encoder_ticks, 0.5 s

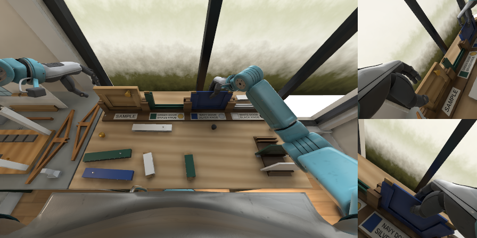R joints 45 30 -35 97 35 -72 38, 578 -167 130, 2 24 -97, 100 5 3, 1, tips 15 39 125, 24 55 125, 7 54 126. L joints 25 68 -5 120 70 -65 10, 483 338 261, 19 -8 -98, -91 37 -21, 43, tips 15 -18 124, 23 -76 126, 6 -76 125. Torso joints 328. Base. Head 0 56. Camera 132 0 572, 56 0 -83, 0 -100 0
2555,2389,1647,3150,2448,1233,2477,1,15,39,125,24,55,125,7,54,126,2331,2822,1994,3414,2846,1311,2163,43,15,-18,124,23,-76,126,6,-76,125,328,0,0,2048,2048,2686

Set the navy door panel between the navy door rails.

2549,2389,1652,3143,2456,1247,2472,0,16,47,123,23,52,124,6,50,124,2334,2821,1992,3414,2845,1310,2163,44,15,-18,124,23,-76,126,6,-76,125,328,0,0,2048,2048,2686
